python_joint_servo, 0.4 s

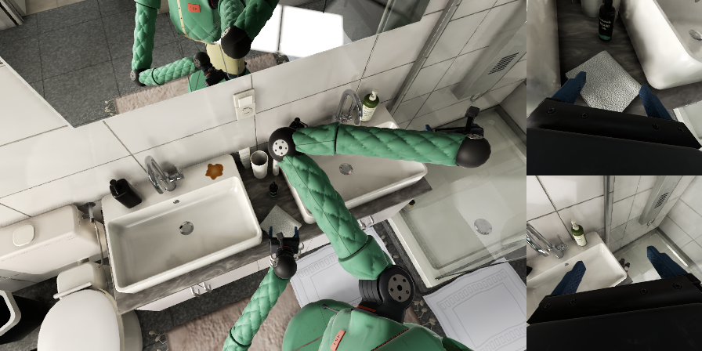R joints 108 25 42 135 -77 -98 82, 70 -755 1196, 9 -79 -60, -91 -30 27, 110. L joints 44 3 -75 123 -158 73 31, 456 -359 732, 32 -76 -57, -92 -39 0, 95. Torso joints 456. Camera 369 -19 2028, 19 -38 -91, -91 -40 -2
right.servo_j([1.889, 0.442, 0.729, 2.357, -1.347, -1.703, 1.436])
right.gripper.move(0.110)
left.servo_j([0.761, 0.060, -1.308, 2.148, -2.757, 1.276, 0.544])
left.gripper.move(0.095)
torso.move(0.456)

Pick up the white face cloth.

left.servo_j([0.720, 0.062, -1.342, 2.076, -2.800, 1.194, 0.524])
left.gripper.move(0.091)
